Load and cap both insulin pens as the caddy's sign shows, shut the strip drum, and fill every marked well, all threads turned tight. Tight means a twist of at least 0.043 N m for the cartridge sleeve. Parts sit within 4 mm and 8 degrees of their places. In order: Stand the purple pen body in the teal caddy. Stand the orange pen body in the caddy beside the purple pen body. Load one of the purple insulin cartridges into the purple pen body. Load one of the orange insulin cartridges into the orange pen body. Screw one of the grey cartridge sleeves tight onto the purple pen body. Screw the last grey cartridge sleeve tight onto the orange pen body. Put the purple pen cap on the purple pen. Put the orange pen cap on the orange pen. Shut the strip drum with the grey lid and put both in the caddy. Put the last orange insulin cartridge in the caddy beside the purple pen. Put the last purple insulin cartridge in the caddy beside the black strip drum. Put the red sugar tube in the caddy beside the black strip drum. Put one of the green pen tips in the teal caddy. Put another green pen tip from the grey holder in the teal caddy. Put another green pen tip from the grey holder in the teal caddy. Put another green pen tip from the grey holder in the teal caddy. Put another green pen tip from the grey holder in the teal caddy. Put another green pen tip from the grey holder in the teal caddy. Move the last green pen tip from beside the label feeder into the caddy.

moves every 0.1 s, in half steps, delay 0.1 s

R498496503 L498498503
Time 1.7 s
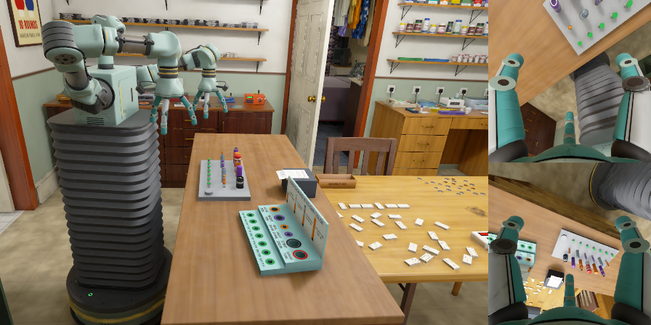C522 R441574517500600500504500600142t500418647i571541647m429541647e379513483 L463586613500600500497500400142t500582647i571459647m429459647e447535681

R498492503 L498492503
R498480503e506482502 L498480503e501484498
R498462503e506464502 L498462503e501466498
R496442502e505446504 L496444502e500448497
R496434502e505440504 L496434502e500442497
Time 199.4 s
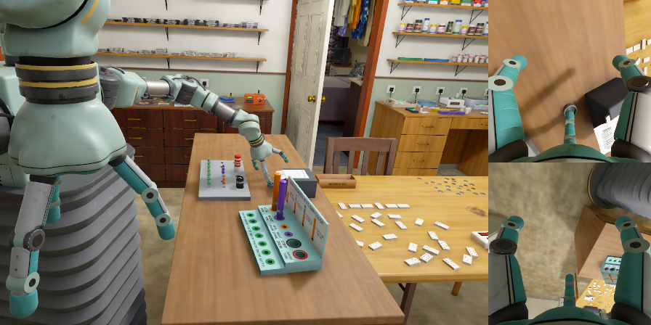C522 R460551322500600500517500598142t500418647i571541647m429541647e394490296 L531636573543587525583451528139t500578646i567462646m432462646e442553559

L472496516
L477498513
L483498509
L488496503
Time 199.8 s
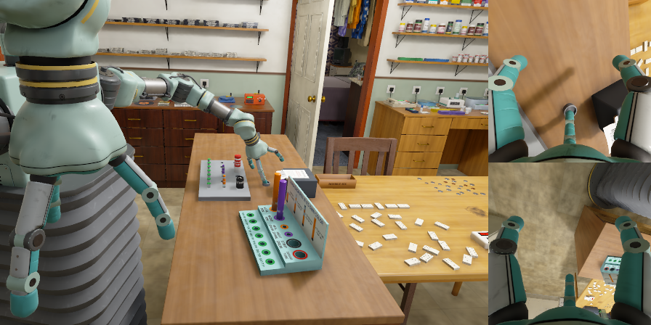C522 R460551322500600500517500598142t500418647i571541647m429541647e394490296 L527636576543587525583451528139t500578646i567462646m432461646e439552561

L494494501
L500492497
L502484497
L501476496
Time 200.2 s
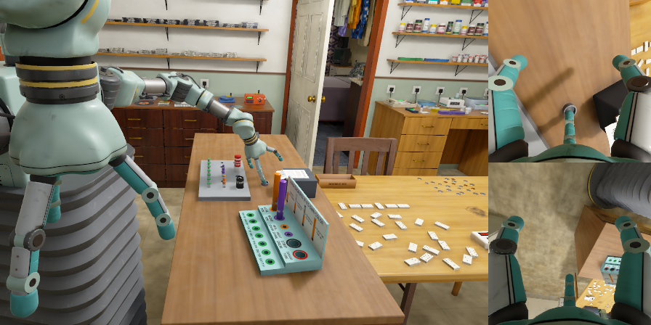C522 R460551322500600500517500598142t500418647i571541647m429541647e394490296 L527635576543587525583451528139t500578646i567462646m433461646e438551561

L500468497
L498464499t500495500i496502500m504502500
L500472497t500487500i489506500m511506500
L498484496499500502500i489506500m511506500
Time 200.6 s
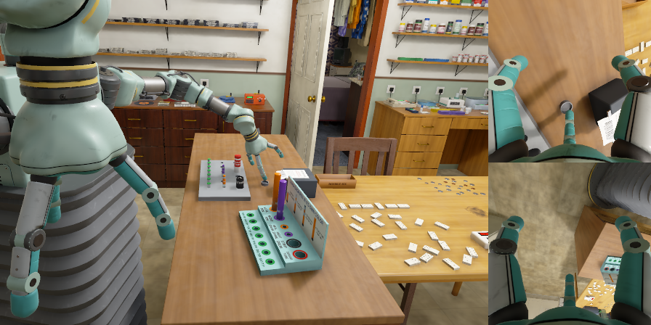C522 R460551322500600500517500598142t500418647i571541647m429541647e394490296 L527630575543587525582451528128t500572647i562464647m437464647e437550562

L497494490496498505500t500492500i490506500m510506500
L498496486493496509500t500495500i490506500m510506500
L499496482490494513500t500496500i489506500m510506500
L499496476490492515500t500495500i490506500m510506500
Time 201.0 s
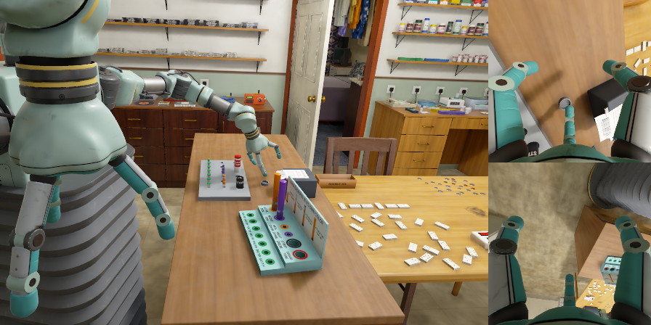C522 R460551322500600500517500598142t500418647i571541647m429541647e394490296 L527630574539589522584456531102t500562647i549472647m450471647e439550561

L498496473489492517500t500493500i490506500m510506500
L498498470488490518500t500491500i490506500m510506500
L498498470485490519500t500491500i490506500m510506500
L498502468485490519500t500491500i490506500m510506500
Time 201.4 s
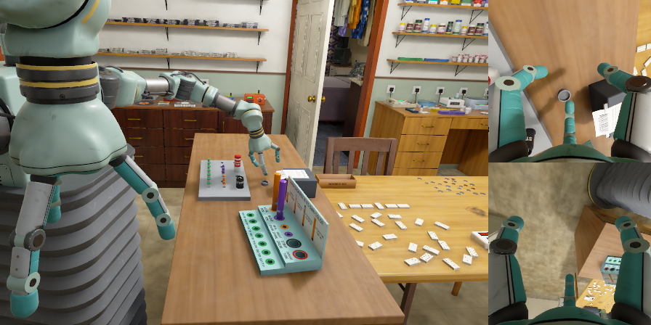C522 R460551322500600500517500598142t500418647i571541647m429541647e394490296 L527630570530594518586466537081t500554647i539478647m460477647e442550559

L497504465485490519500t500492500i490506500m510506500
L497506465487490520500t500488500i491505500m510506500
L498508468487490520500t500488500i496502500m505503500
L497510472487490520500t500488500i497502500m504502500
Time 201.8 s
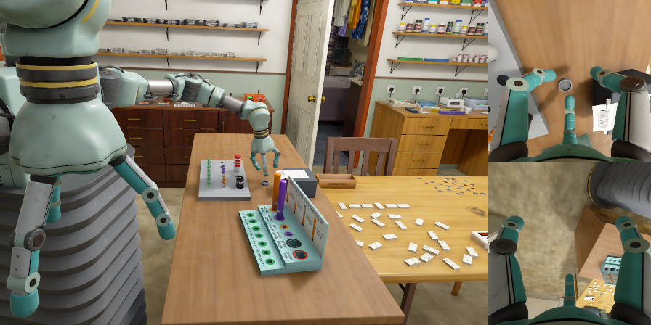C522 R460551322500600500517500598142t500418647i571541647m429541647e394490296 L526632563516598510587481546053t500540647i527484647m473484647e450551555

L499512476488490518500t500498500
L497510478488490518500t500494498i489506497m511506497
L498508480489492514500t500496500i499500500m501500500
L497506485491494511500t500494499i495503498m505503498
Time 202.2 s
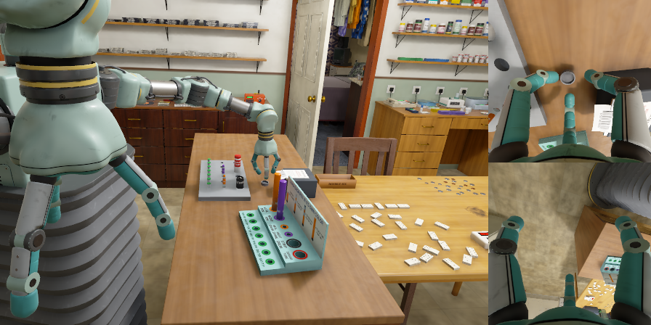C522 R460551322500600500517500598142t500418647i571541647m429541647e394490296 L526634559505600504585494552038t500532646i521488645m479488645e456553550

L496504489494496508500t500489497i490506495m510506495
L497502490495498506500t500499500i501500500m499500500
L497500495498498503500i506496502m494496502
hold
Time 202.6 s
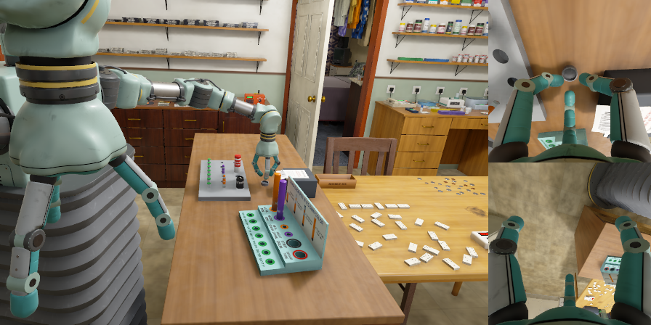C522 R460551322500600500517500598142t500418647i571541647m429541647e394490296 L526635557501600500584499554030t500526645i518490644m482489644e458554548

Lt500502501i505497502m495497502
hold
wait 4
L498500503
L498506506499500502500
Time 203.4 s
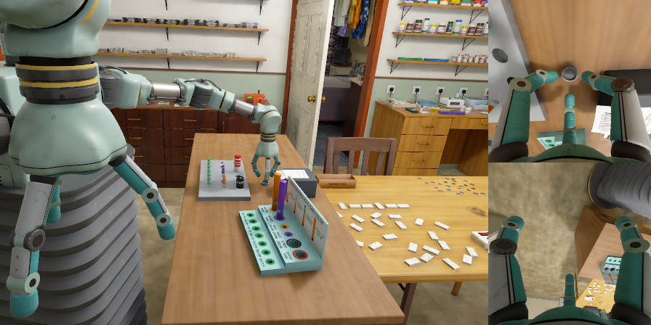C522 R460551322500600500517500598142t500418647i571541647m429541647e394490296 L526635557501600500584499554043t500530646i525485647m475485647e459554547

L498514506
L498520503
L497522500
L498522499
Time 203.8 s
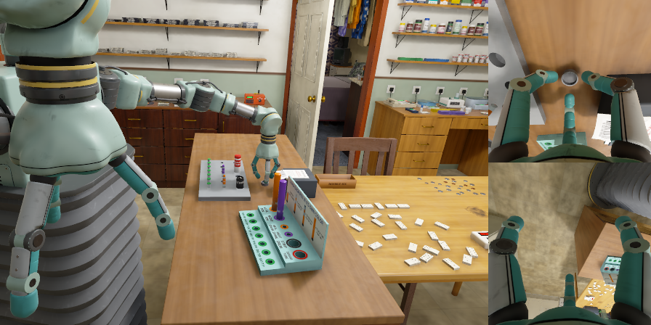C522 R460551322500600500517500598142t500418647i571541647m429541647e394490296 L526639558500600500584501554043t500530646i525485647m475485647e460556545

L498520499
L497516498t500496500i496502500m504502500
L496510499t500490500i496503500m504503500
L496506499t500496500i496503500m504503500
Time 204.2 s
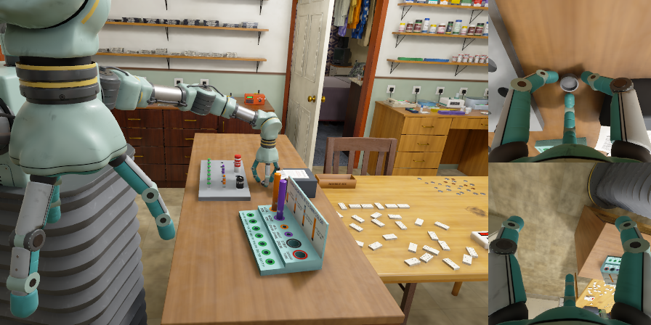C522 R460551322500600500517500598142t500418647i571541647m429541647e394490296 L526642558500600500584500554037t500526646i523487647m477487647e461559544

Lt500495500i496503500m504503500
Lt500497500i496502500m505503500
Lt500499500i498501499m502501499
Lt500496498i494503497m506503497
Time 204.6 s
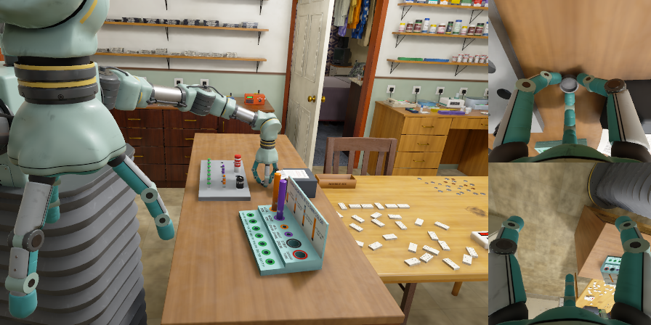C522 R460551322500600500517500598142t500418647i571541647m429541647e394490296 L526643558500600500584500554029t500522647i520489647m480489647e461559544

Lt500492497i490506495m510506495
Li490506495m510506495
Lt500492497i490505496
Rt500504500i497498500m503498500 L497496498t500493497m510505496
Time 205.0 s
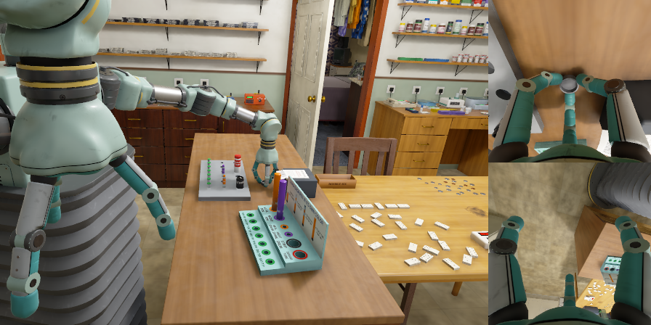C522 R460551322500600500517500598142t500418647i571541647m429541647e394490296 L526643558500600500584500554026t500520646i519490645m481490646e461559544

Rt500512500i490494500m510494500 L497484498
Ri490494500m510494500 L497468498
Rt500510499i491495499m509495499 L494444498
Rt500506500i491495500m509495500 L492426497
